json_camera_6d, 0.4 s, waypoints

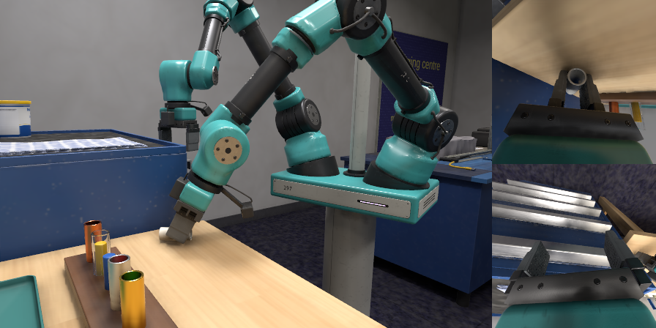R -188 -53 950, -1 99 17, 82 10 -57, 94. L -128 129 656, -47 87 16, -3 16 -99, 24. Camera 257, 1 -99 -17
{"right": {"position": [-0.188, -0.053, 0.950], "rotation": [0.577, -0.133, 0.806, 0.817, 0.100, -0.568], "gripper": 0.094}, "left": {"position": [-0.128, 0.129, 0.656], "rotation": [0.882, 0.469, 0.047, -0.033, 0.162, -0.986], "gripper": 0.024}}

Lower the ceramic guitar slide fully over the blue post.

{"right": {"position": [-0.188, -0.053, 0.950], "rotation": [0.577, -0.133, 0.806, 0.817, 0.100, -0.568], "gripper": 0.094}, "left": {"position": [-0.128, 0.114, 0.649], "rotation": [0.883, 0.469, 0.014, -0.059, 0.140, -0.988], "gripper": 0.014}}
